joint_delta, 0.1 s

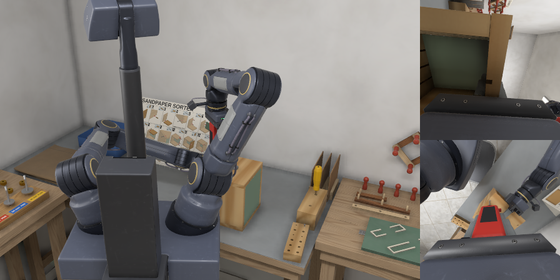R joints -17 -11 0 121 -21 78 -89, 279 -222 345, -1 -2 -100, 93 38 -1, 42. L joints 1 93 48 82 31 39 -38, 341 -287 193, -42 -91 0, 0 0 100, 15. Torso joints 582. Base. Camera -1112 -225 1019, 90 2 -43, 2 -100 0

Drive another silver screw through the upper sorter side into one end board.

R505501494521495470511490 L502499501503502498501485 T499 B500500500
